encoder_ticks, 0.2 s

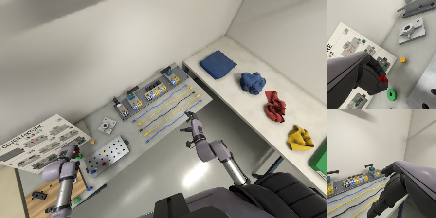R joints -40 17 136 163 34 -108, 342 -196 1090, 57 32 -75, 75 -57 33, 96, tips 15 -12 123, 26 105 124, 5 106 125, -16 106 122, -40 102 103. L joints -16 40 87 25 -36 5, 391 562 945, -1 21 -98, -100 -2 0, 17, tips 15 -29 124, 22 -60 125, 5 -62 125, -12 -43 55, -28 -40 51. Torso joints 678. Base. Camera 213 -17 1765, 35 -11 -93, -30 -95 0
1591,2239,3600,3898,2430,816,96,15,-12,123,26,105,124,5,106,125,-16,106,122,-40,102,103,1868,2506,3042,2338,1643,2100,17,15,-29,124,22,-60,125,5,-62,125,-12,-43,55,-28,-40,51,678,0,0,2048

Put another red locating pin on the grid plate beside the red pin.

1591,2239,3600,3898,2430,817,96,15,-12,123,26,105,124,5,106,125,-16,106,122,-40,102,103,1807,2459,3127,2216,1617,2197,1,17,-45,119,21,-53,123,5,-55,122,-12,-43,56,-27,-40,51,678,0,0,2048
